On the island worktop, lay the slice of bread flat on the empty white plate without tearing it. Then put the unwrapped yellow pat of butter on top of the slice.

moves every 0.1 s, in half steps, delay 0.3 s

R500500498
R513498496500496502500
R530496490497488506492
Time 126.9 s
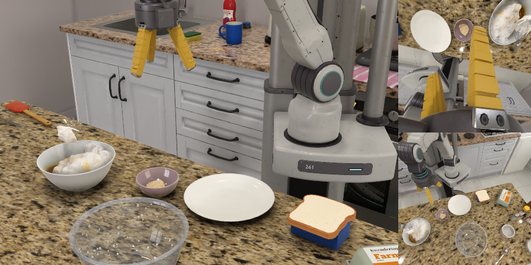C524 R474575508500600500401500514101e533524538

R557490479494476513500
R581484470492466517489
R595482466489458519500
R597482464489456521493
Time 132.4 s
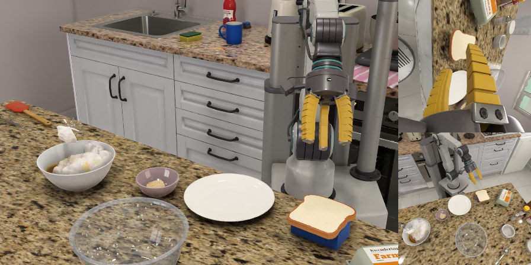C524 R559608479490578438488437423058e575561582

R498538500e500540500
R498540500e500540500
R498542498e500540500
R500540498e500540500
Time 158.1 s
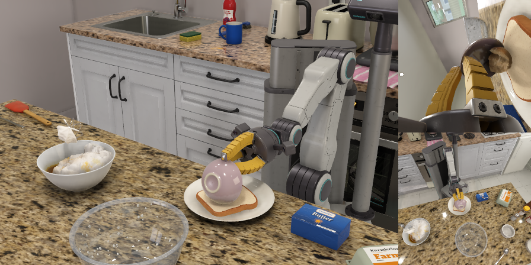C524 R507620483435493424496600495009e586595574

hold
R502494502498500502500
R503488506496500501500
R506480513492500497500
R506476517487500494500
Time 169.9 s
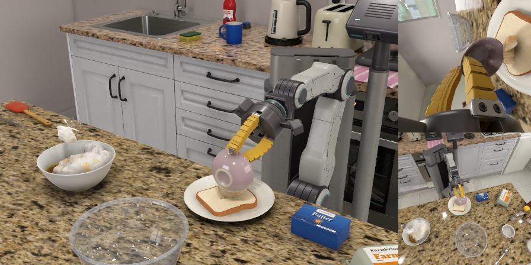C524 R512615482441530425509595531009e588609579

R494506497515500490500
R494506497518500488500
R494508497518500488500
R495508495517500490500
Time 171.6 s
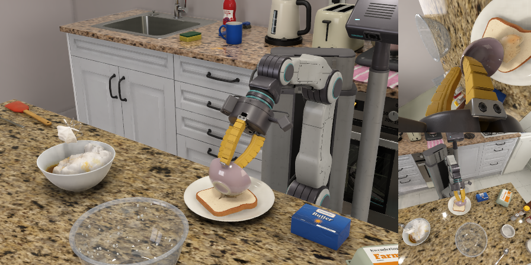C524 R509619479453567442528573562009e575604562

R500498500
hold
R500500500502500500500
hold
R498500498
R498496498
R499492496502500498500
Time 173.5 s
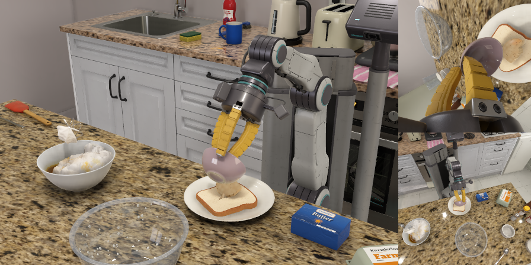C524 R506612476458575448520563575009e565604550

R478500517521472523500
R471502524531464528500
R466506528534460531500
R466506528535460529500
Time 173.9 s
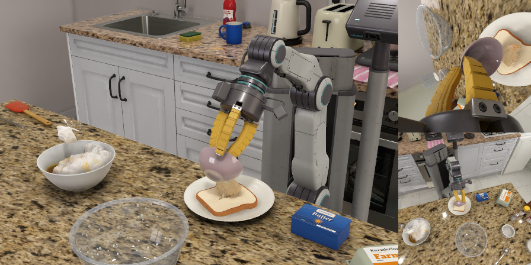C524 R505612477457574449512561578009e565604550

R468506526535460527500
R468508526537458527500
R468510526537456525500
R470512526537456523500
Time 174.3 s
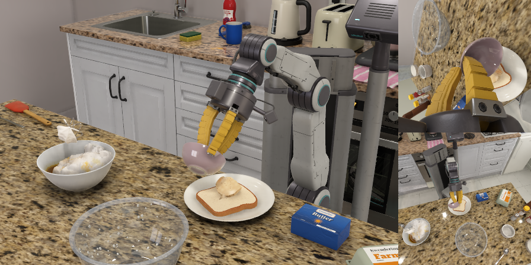C524 R499613482455576454476540589009e564604549

R472512527537456523500
R472512527536454521500
R474514527536454519500
R475516525536454517500
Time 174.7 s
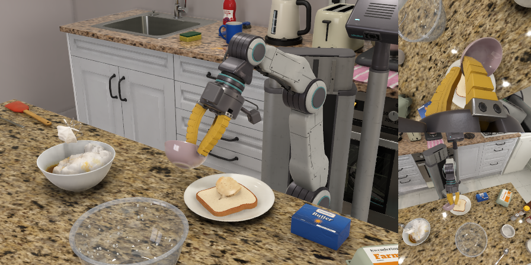C524 R492615488455580460443509582009e560605548

R475516525536452515500
R475516525536450515500
R477518523535450513500
R479518523535450511500
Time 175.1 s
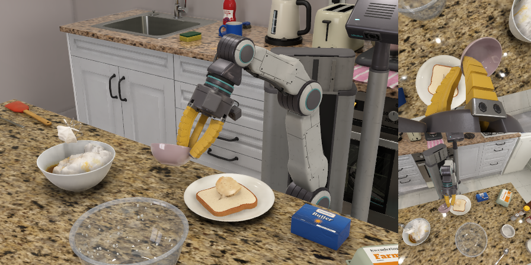C524 R487618493456584467418477552009e556606546

R481522524533450508500
R481526522533448506500
R483530522533448506500
R483536522532448502500
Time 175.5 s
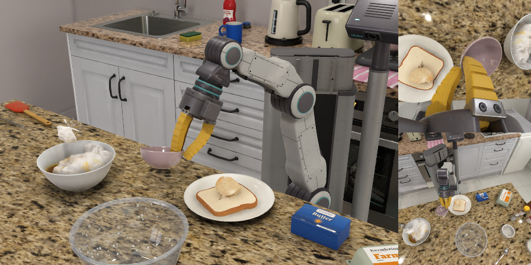C524 R482622498460588474408461510009e552607544

R487542519526456501500
R490548513518466500500
R495540507510482501500
R498532502504494501500
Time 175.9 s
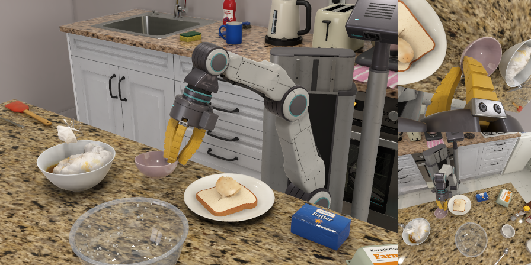C524 R479628502466592479413461471009e549608543

R500522500
R500516500500500500522
hold
hold
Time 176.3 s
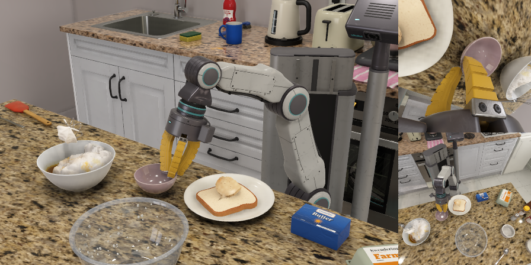C524 R478637504469593482419464454009e550607545

hold
hold
hold
hold
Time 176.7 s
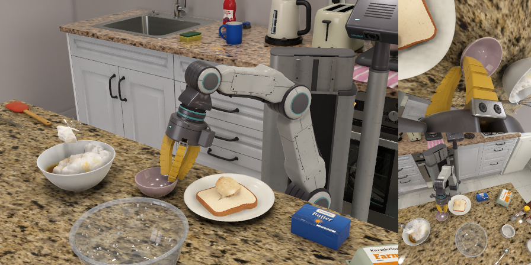C524 R478639504469593482419464454013e551607545

hold
R500494498
R500484498500500500506
R498466498
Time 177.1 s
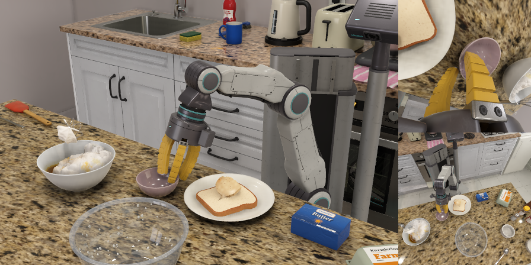C524 R478639504469593482419464454029e551607545

R500452500500500500515
R508446503
R513448506500500500524
R515452508
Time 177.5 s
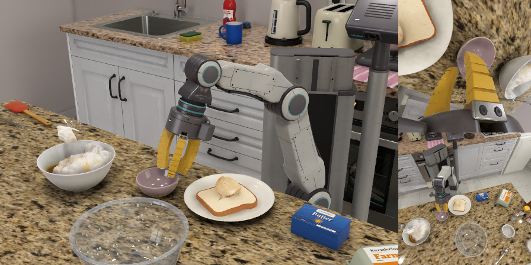C524 R478632504468593482419464454030e548608543

R515460508500500500511
R511470506
R508482503
hold
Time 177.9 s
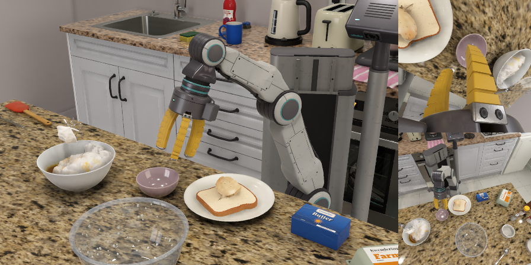C524 R481622506468593482419463454059e543610541

hold
hold
R500500500
hold
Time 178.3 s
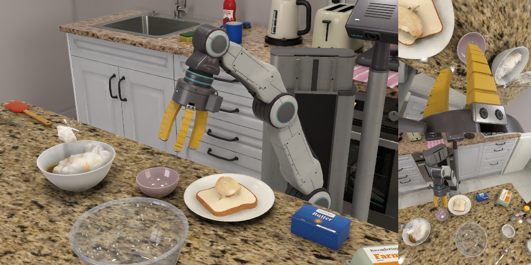C524 R482619507468593482419463454059e542611540

hold
R500500498
hold
hold
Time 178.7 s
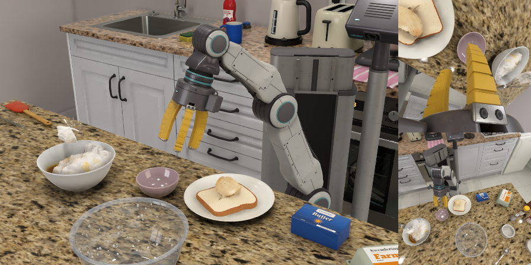C524 R482619507468593482419464454059e542611540

hold
hold
hold
hold
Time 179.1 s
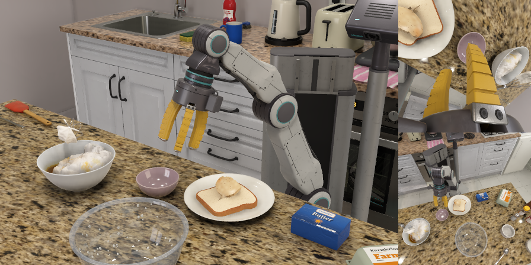C524 R482619507468593482419464454059e542611540

hold
hold
hold
hold
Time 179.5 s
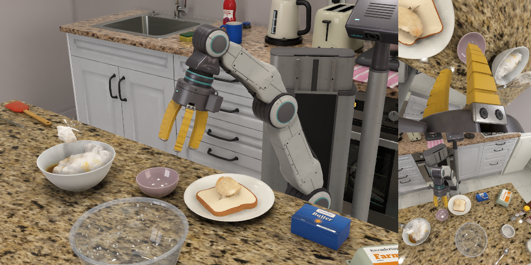C524 R482619507468593482419464454059e542611540

done
